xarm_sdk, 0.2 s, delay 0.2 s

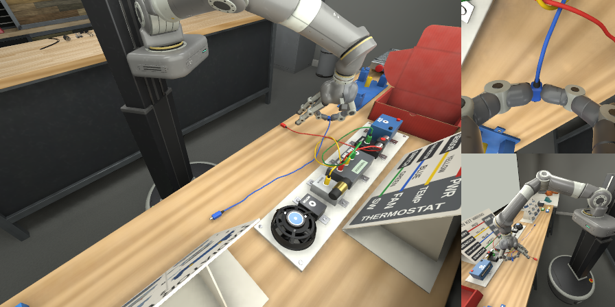R 672 39 888, -1 21 -98, -100 -8 -1, 7, tips 0 -18 157, 30 109 168, 0 13 160, -30 105 172. Base. Camera 544 -733 1356, -25 70 -67, 95 29 -5
arm.set_servo_cartesian([671.8, 39.0, 888.4, -179.7, 11.9, -85.4])
arm.set_gripper_position(42)
arm.move_thumb(0.0, -18.0, 157.1)
arm.move_index(30.3, 109.4, 168.5)
arm.move_middle(0.0, 12.7, 160.2)
arm.move_ring(-30.3, 105.3, 171.5)
base.move(0.0, 0.0, 0.0)

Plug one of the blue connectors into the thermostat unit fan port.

arm.set_servo_cartesian([681.1, 20.1, 927.8, -176.5, -5.2, -79.8])
arm.set_gripper_position(0)
arm.move_thumb(0.0, -11.0, 154.0)
arm.move_index(30.3, 97.6, 175.1)
arm.move_middle(0.0, -0.4, 152.7)
arm.move_ring(-30.3, 98.5, 174.6)
base.move(0.2, 0.0, 0.0)
